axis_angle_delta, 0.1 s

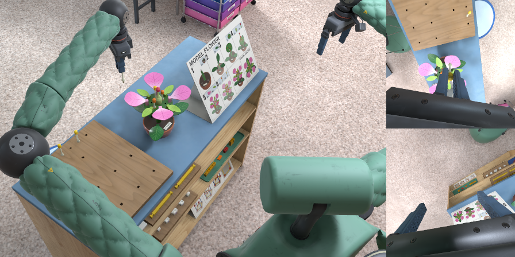R 493 -651 429, 0 0 -100, 0 100 0, 110. L 845 3 387, 0 0 -100, 99 -17 0, 11. Camera -77 450 1293, 48 -42 -77, -60 -80 5

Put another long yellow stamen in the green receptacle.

right position: 0.0 0.0 0.0
left position: -0.6 -5.9 0.5; rotation: 0.15 0.09 0.98 0.5; gripper: 0.0
